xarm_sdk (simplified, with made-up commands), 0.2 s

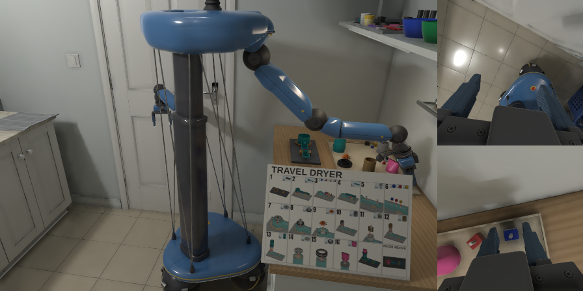R 440 -793 862, 26 -35 -90, -80 -59 0, 40. L 80 563 830, 0 0 -100, 80 -60 0, 94. Base. Camera -923 -1092 1547, 61 67 -42, 74 -67 0
right.set_servo_cartesian([440.0, -793.4, 862.0, -179.8, -25.7, -53.7])
right.set_gripper_position(364)
left.set_servo_cartesian([80.0, 563.4, 830.0, -180.0, 0.0, 52.8])
left.set_gripper_position(850)
base.move(0.0, 0.0, 0.0)

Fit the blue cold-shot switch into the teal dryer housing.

right.set_servo_cartesian([439.4, -792.8, 854.7, -179.8, -25.8, -53.6])
